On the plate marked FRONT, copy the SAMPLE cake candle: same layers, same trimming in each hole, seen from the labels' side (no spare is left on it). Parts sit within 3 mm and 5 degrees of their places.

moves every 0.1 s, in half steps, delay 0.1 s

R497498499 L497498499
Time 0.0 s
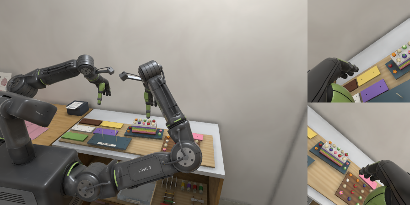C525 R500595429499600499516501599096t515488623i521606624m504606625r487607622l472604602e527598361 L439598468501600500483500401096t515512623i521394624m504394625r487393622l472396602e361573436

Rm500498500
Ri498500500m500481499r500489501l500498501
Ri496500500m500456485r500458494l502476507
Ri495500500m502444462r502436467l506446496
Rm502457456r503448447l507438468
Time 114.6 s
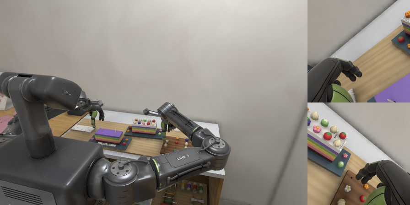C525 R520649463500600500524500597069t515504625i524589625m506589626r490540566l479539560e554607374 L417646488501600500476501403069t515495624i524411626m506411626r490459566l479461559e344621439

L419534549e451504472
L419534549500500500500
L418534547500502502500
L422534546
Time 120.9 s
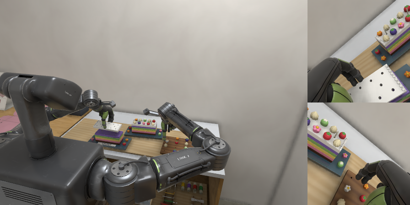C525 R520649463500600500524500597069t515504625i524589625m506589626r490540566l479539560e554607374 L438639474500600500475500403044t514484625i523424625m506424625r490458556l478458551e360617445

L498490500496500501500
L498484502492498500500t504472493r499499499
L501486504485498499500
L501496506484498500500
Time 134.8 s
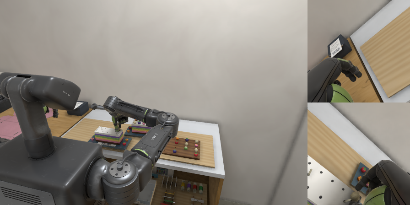C525 R454647474501600499515501599012t515527624i515566625m506544572r490541564l479540558e517604412 L356634476500600500476500403069t515495624i523411625m506412625r490460566l478461560e301608398

hold
Rr500499501
R502496498
R502482498
R505468497
R521470491500502500500
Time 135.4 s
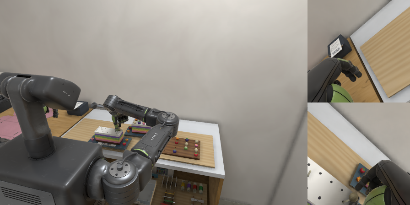C525 R454644474501600499515501599013t515527624i515566625m506544574r490540566l478540559e517602412 L356634476500600500476500403069t515495624i523411625m506412625r490460566l478461560e301608398

R540484485500506500500e531486483
R565500479502510502500
R586514474500514502500
R596520470500518500500
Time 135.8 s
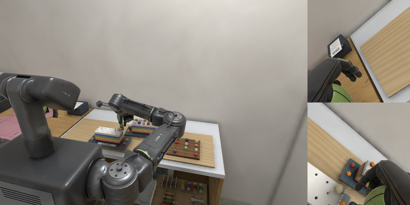C525 R467643470500600500522500598013t515527624i515566625m506544574r490540566l478540559e527602406 L356634476500600500476500403069t515495624i523411625m506412625r490460566l478461560e302609398

R598522469500518500500
R596522470500516500500e562512447
R596522470500516500500e557508444
R596520472500518498500e553508443
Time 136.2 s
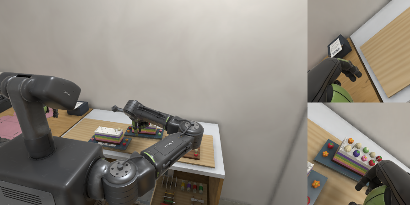C525 R485648464500600500533500595013t515527624i515566625m506544574r490540566l478540559e538605397 L356634476500600500476500403069t515495624i523411625m506412625r490460566l478461560e301608398

R598522470500518500500e548514442
R596520470500516500500e543510439
R596522470500516500500e541510435
R598522469500516500500e535508437
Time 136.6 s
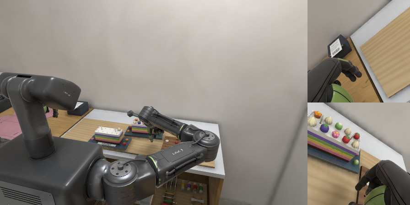C525 R506653457500600500545500589013t515527624i515566625m506544574r490540566l478540559e549607384 L356634476500600500476500403069t515495624i523411625m506412625r490460566l478461560e301608398

R596522470500516500500e532506435
R588520472500516500500
R575514477500514500500
R554510484500510500500
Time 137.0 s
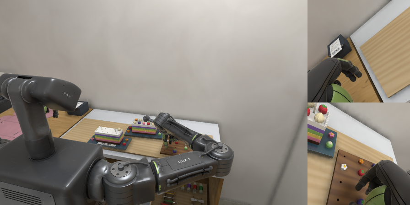C525 R527658451499600500556501583013t515527624i515566625m506544574r490540566l478540559e557609367 L356634476500600500476500403069t515495624i523411625m506412625r490460566l478461560e302609398

R533506490500506498500
R515502494
hold
hold
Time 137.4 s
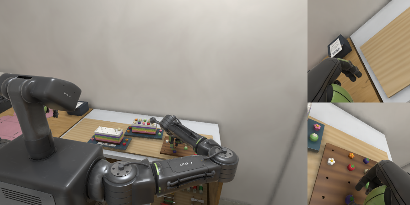C525 R531659449500600500558500581013t515527624i515566625m506544574r490540566l478540559e557609364 L356634476500600500476500403069t515495624i523411625m506412625r490460566l478461560e302609398

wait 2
R501504496500502502500
R501512496
R501520496
R500522498
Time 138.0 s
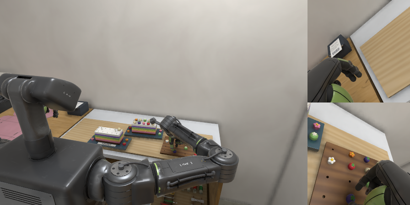C525 R531662449499600500559501581013t515527624i515566625m506544574r490540566l478540559e557610364 L356634476500600500476500403069t515495624i523411625m506412625r490460566l478461560e302609398

R500516498
R500508498
R500502498
hold
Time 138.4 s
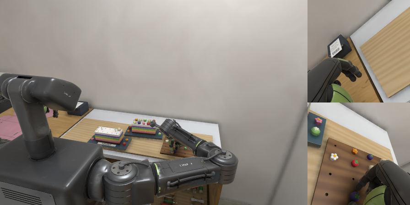C525 R531665449499600500559501581013t515527624i515566625m506544574r490540566l478540559e557611364 L356634476500600500476500403069t515495624i523411625m506412625r490460566l478461560e302609398

hold
Rt500505500i500495500
R502498498
Rt500505500i500495500
Rt500505500i501494500
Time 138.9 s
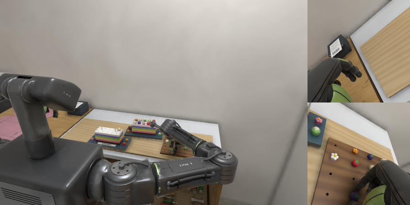C525 R531665449499600500559501581008t515530624i515563626m506544574r490540566l478540559e557611364 L356634476500600500476500403069t515495624i523411625m506412625r490460566l478461560e302609398

Rt500503499i500496499
Rm500500498r500501498l500500499
Rm500500497r500500497l500500498
hold
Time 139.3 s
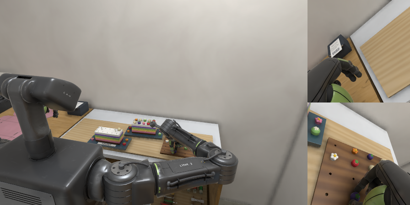C525 R531665449499600500559501581006t515531624i515561626m506544573r490540565l478540559e557611364 L356634476500600500476500403069t515495624i523411625m506412625r490460566l478461560e302609398

Rm500500498r500500498l501500498
hold
hold
R502490498
R502480498
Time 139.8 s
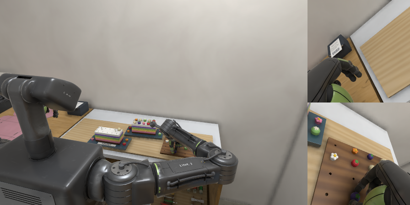C525 R531665449499600500559501581006t515531624i515561626m507544571r491540563l479540557e557611364 L356634476500600500476500403069t515495624i523411625m506412625r490460566l478461560e302609398

R500464498
R495454497
R482450502
R461454511e491478533
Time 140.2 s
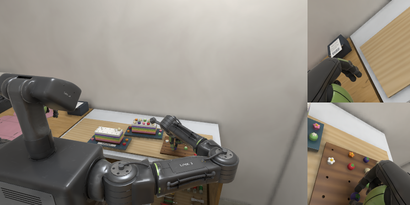C525 R531659449499600500559501581006t515531624i515561626m507544571r491540563l479540556e557610364 L356634476500600500476500403069t515495624i523411625m506412625r490460566l478461560e302609398

R429464520
R405472526
R394476528
R394474530
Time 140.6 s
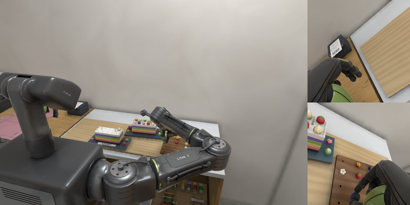C525 R514650454499600500559501581006t515531624i515561626m507544571r491540563l479540556e550606381 L356634476499600500476500403069t515495624i523411625m506412625r490460566l478461560e302608398

R394474528e440484586
R394476528e434482581
R394476528e427480576
R396476528
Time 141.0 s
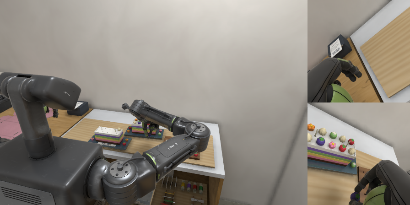C525 R491645462500600500559501581006t515531624i515561626m507544571r491540563l479540556e536602399 L356634476500600500476500403069t515495624i523411625m506412625r490460566l478461560e301608398

R396474528
R396474528502498502500
R398476527
R399478527e404482545
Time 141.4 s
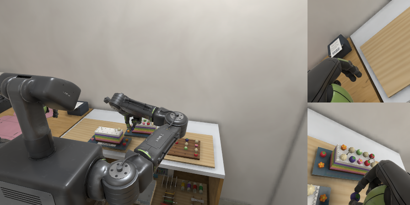C525 R471640468500600500559500581006t515531624i515561626m507544571r491540563l479540556e522600409 L356634476500600500476500403069t515495624i523411625m506412625r490460566l478461560e302609398

R407494523e410486535
R421512520
R448522514
R473520506
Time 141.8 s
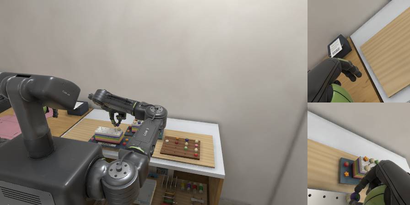C525 R449640475500600500558500581006t515531624i515561626m507544571r491540563l479540556e501599418 L356634476500600500476500403069t515495624i523411625m506412625r490460566l478461560e301608398

R492512500
hold
hold
hold
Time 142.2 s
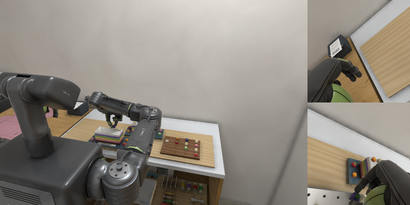C525 R447643476500600501558500581006t515531624i515561626m507544571r491540563l479540556e500600418 L356634476500600500476500403069t515495624i523411625m506412625r490460566l478461560e302608398

hold
R502498500500498500500
R502500502500496500500
R502504500
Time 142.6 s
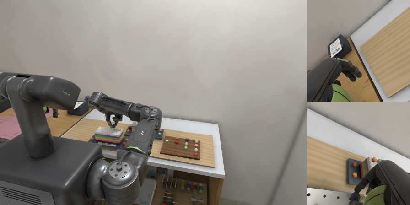C525 R447643476500600501558500582006t515531624i515561626m507544571r491540563l479540556e500600418 L356634476500600500476500403069t515495624i523411625m506412625r490460566l478461560e302608398

R502508498
R502508498
R502506498
R502506498
